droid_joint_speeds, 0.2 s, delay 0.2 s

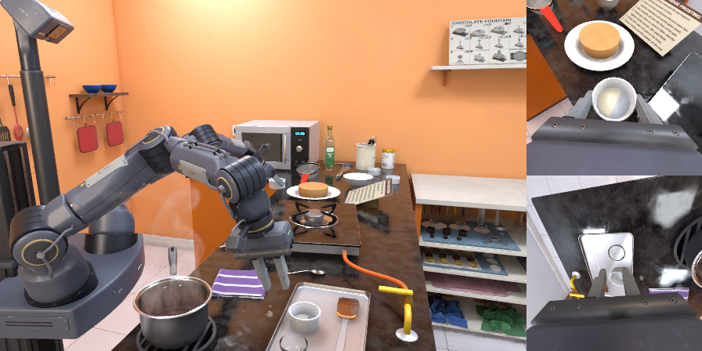R joints -30 67 -97 74 72 83 55, 596 -307 1048, 26 11 -96, -94 26 -22, 28. L joints 15 60 -73 58 87 41 -57, 587 698 989, 60 39 -70, 55 -84 0, 75. Torso joints 547. Base. Camera 608 -990 1430, -5 97 -24, 100 4 -1

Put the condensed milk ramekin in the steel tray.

[0.00, 0.00, 0.00, 0.00, 0.00, 0.00, 0.00, 0.75, -0.47, -0.36, 0.19, 0.78, 0.14, 0.00, -0.96, 0.38, 0.000, 0.000, 0.000, 0.00]
